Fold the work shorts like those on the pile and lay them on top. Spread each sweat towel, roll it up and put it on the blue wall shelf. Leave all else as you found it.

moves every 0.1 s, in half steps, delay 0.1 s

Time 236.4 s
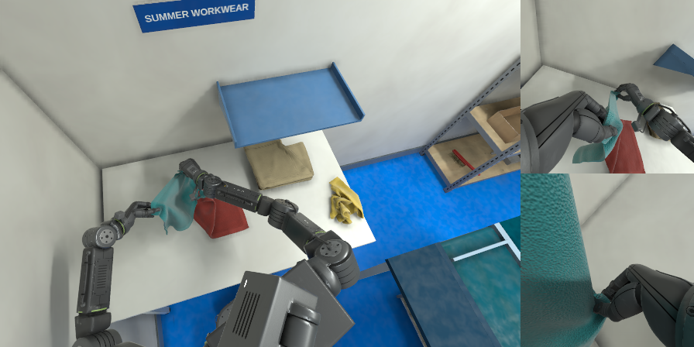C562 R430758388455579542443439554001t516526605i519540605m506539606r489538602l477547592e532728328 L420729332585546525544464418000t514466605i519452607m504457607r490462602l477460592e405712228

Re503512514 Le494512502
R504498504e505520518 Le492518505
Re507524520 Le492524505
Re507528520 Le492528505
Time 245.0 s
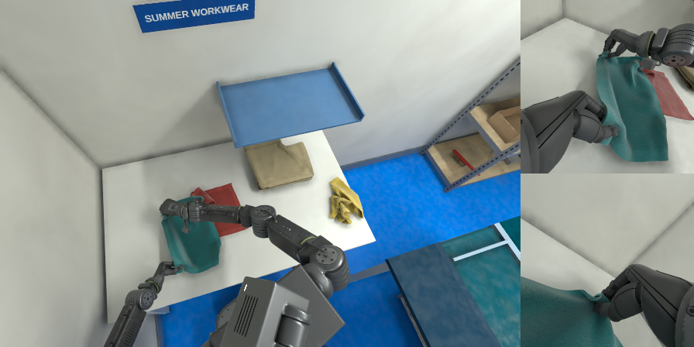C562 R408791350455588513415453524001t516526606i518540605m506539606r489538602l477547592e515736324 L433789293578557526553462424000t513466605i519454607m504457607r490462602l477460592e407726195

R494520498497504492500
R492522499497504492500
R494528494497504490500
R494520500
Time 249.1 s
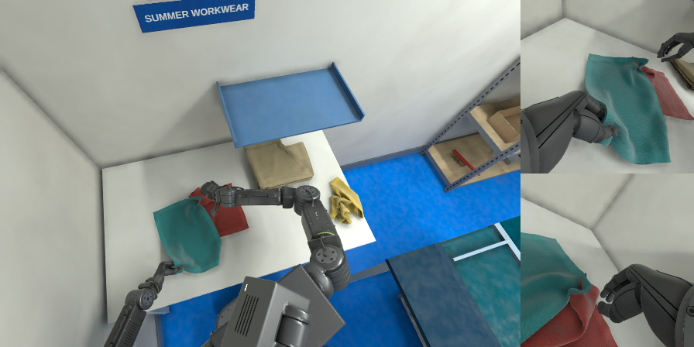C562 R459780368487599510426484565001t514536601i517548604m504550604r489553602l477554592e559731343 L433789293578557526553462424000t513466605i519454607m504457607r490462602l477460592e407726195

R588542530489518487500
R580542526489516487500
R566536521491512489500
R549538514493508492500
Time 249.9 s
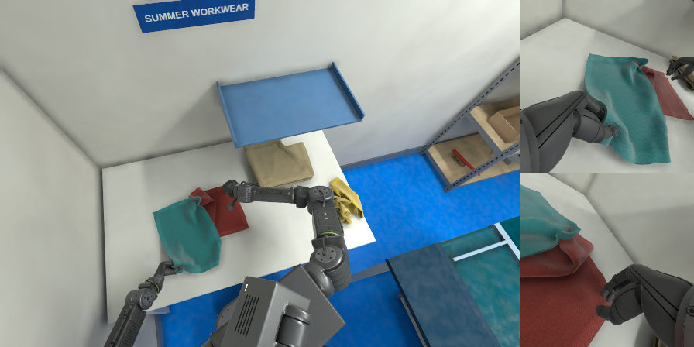C562 R479795375498600503434496575013t512526604i517552605m504552605r489553602l477554592e568732341 L433789293578557526553462424000t513466605i519454607m504457607r490462602l477460592e407726195

R506530500
R502522498
R502514498
hold
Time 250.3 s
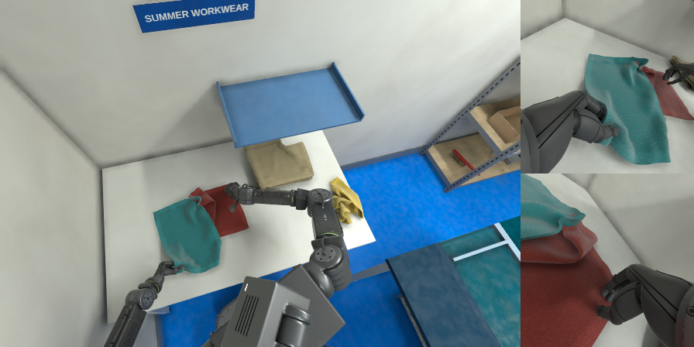C562 R480800375498600503434496575013t512526604i517552605m504552605r489553602l477554592e567734340 L433789293578557526553462424000t513466605i519454607m504457607r490462602l477460592e407726195

hold
Rt501500501
Rr500499500l500498500
Rt501505499i500498500m500498500r500494500l500495500
Rt501510497i500495499m500496499l500494500
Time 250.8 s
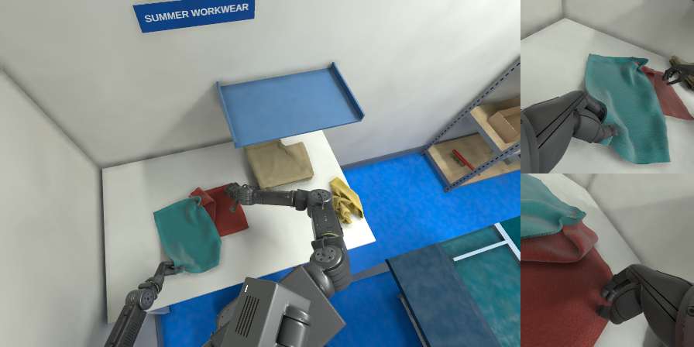C562 R480800375498600503434496575013t512527604i517552605m504552605r489552602l477553592e567734340 L433789293578557526553462424000t513466605i519454607m504457607r490462602l477460592e407726195

R504506500t501507498i500496499m500497499r500495500
R512504497500502500500t500502500i500499500
R526502494t500498501r500498500l500499500
R541502491500504500500t499497501m500500501
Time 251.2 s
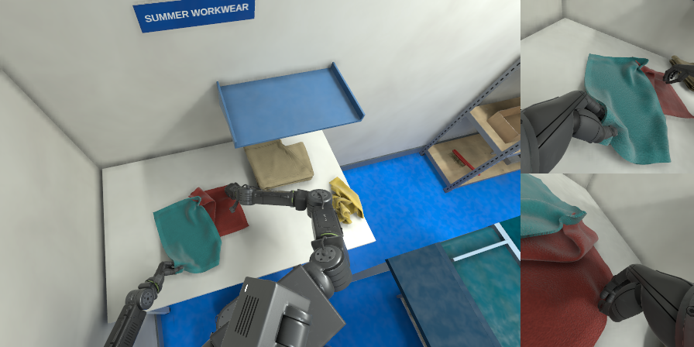C562 R481800375498600503434496575003t513534603i517549604m504549604r489546602l477548592e569734340 L433789293578557526553462424000t513466605i519454607m504457607r490462602l477460592e407726195

R557504488500506500500t499497501l500499500
R565504485500508500500t499497501r500499500
R571504485500508500500l500499500e556486494
R571504483498508498500
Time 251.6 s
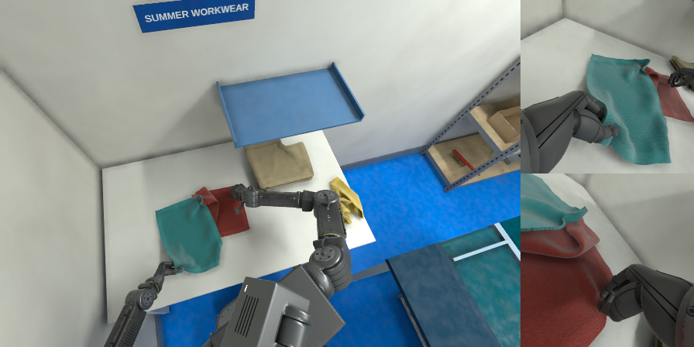C562 R489800373497600503437496577005t513532603i517550605m504549605r489545602l477547592e577733339 L433789293578557526553462424000t513466605i519454607m504457607r490462602l477460592e407726195

R571504483498508498500t499497501
R571504481498508500500
R569504481500508500500
R569504479500508500500
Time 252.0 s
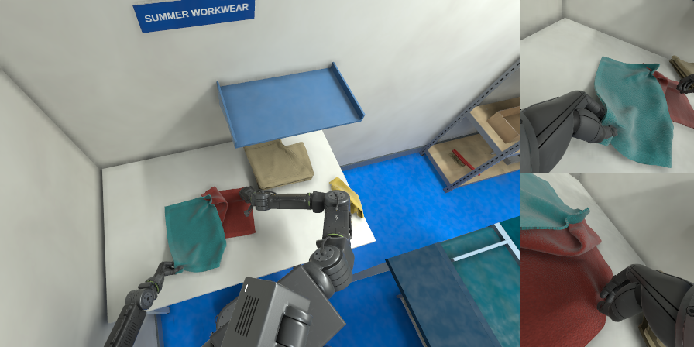C562 R500800371498600503440496580005t513532604i517550605m504549605r489545602l477546592e587730337 L433789293578557526553462424000t513466605i519454607m504457607r490462602l477460592e407726195

R569504479500508498500
R569504479500508498500
R569504479500508500500
R569504477498508500500
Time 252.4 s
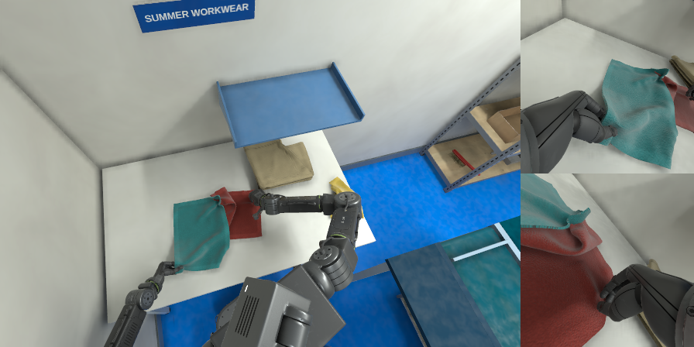C562 R511800368498600504444496583005t513532604i517550605m504549605r489545602l477546592e595727335 L433789293578557526553462424000t513466605i519454607m504457607r490462602l477460592e407726195

R569504477498508500500
R568504475500508500500l500499500
R568504475500508498500
R568504475500508498500
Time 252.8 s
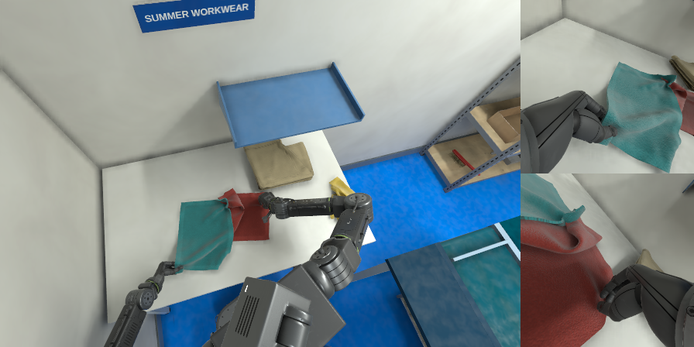C562 R522800364498600504448496585005t513532604i517550605m504549605r489545602l476546592e603722332 L433789293578557526553462424000t513466605i519454607m504457607r490462602l477460592e407726195

R566504475500508498500
R558504476498508500500
R547504481498506500500
R529504488
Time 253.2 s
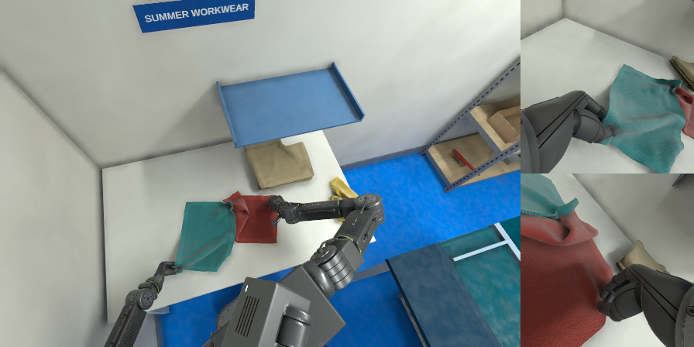C562 R531800360498600504451496587005t513532604i517550605m504549605r489545602l476545592e608717329 L433789293578557526553462424000t513466605i519454607m504457607r490462602l477460592e407726195

hold
hold
hold
L500486506
